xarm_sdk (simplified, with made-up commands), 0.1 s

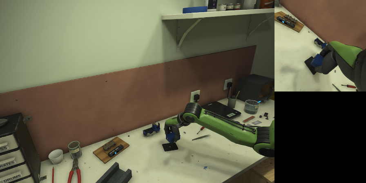R 526 -330 80, 0 -3 -100, 85 -52 1, 33, tips 15 22 125, 21 70 126, 4 69 126, -13 68 122. Camera 346 354 652, 43 -81 -40, -89 -45 -6
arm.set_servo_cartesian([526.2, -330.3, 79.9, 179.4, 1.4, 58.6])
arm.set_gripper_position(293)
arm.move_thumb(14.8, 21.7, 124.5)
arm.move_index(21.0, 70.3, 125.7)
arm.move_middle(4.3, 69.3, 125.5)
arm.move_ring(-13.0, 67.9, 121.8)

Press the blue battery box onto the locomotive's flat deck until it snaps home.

arm.set_servo_cartesian([573.0, -346.3, 87.8, 180.1, 2.2, 58.6])
arm.set_gripper_position(157)
arm.move_thumb(15.8, 57.7, 111.5)
arm.move_index(20.2, 48.2, 118.7)
arm.move_middle(4.3, 58.3, 121.5)
arm.move_ring(-11.9, 61.8, 119.7)
